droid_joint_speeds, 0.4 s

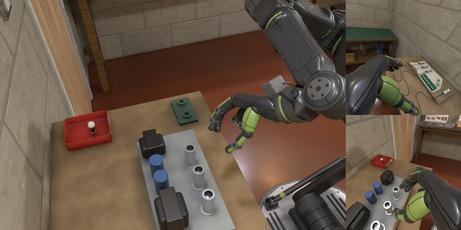R joints 123 -8 -99 80 -95 115 -5, 488 38 198, 59 4 -81, 7 -100 0, 48, tips 15 15 124, 24 79 126, 6 79 125, -10 40 65, -22 40 58. L joints 152 73 -97 136 75 -115 139, 362 350 312, 76 -9 -64, -18 -98 -7, 96, tips 15 12 123, 21 -106 124, 4 -106 125, -13 -107 122, -28 -104 102. Torso joints 305. Base. Camera 680 430 686, -16 -70 -70, -96 28 -6

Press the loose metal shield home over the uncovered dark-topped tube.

[0.05, 0.00, 0.00, 0.01, 0.05, 0.00, 0.00, 0.49, 0.000, 0.000, 0.000, 0.000, 0.000, 0.000, 0.000, 0.000, 0.000, 0.000, 0.000, 0.003, 0.002, -0.001, 0.003, 0.00, 0.00, 0.00, 0.00, 0.00, 0.00, 0.00, 0.00, 0.000, 0.000, 0.000, 0.000, 0.000, 0.000, 0.000, 0.000, 0.000, 0.000, 0.000, 0.000, 0.000, 0.000, 0.000, 0.000, 0.000, 0.000, 0.000]
